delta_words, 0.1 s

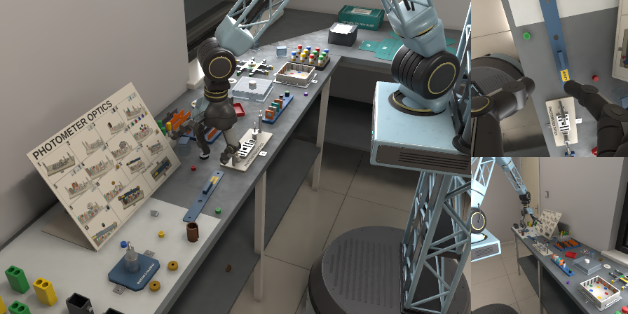R -65 726 1057, -5 100 5, -78 -7 62, 40, tips 0 -33 176, 30 124 157, 0 31 178, -30 124 157. Base. Camera 888, -1 58 82, 100 1 0

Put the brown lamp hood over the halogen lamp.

R left 12 down 1 near 33 tipnear 1 cw 10 close 1t500500500i500499501m500500500r500499501 B500500500
